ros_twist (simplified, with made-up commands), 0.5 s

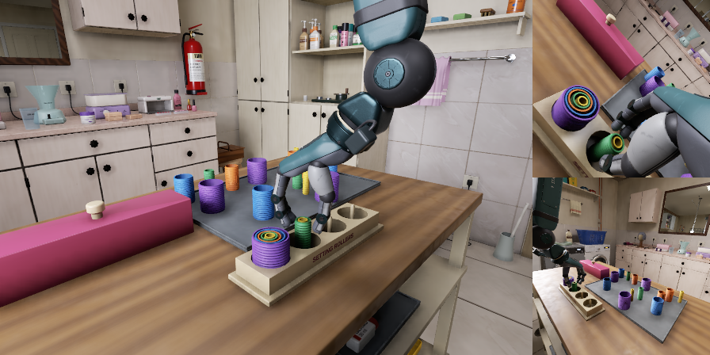R 431 92 67, 0 -1 -100, 98 21 0, 34, tips 15 22 124, 24 71 125, 6 72 126. Camera 138 417 274, 72 -62 -30, -66 -75 -2

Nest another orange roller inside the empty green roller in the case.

twist: {linear: {x: 0.107, y: -0.034, z: 0.083}, angular: {x: 0.01, y: 0.00, z: -0.14}}
gripper: {position: 0.043}
thumb: {thumb_x: 0.000, thumb_y: -0.005, thumb_z: 0.000}
index: {index_x: 0.000, index_y: 0.005, index_z: 0.000}
middle: {middle_x: 0.000, middle_y: 0.004, middle_z: 0.000}
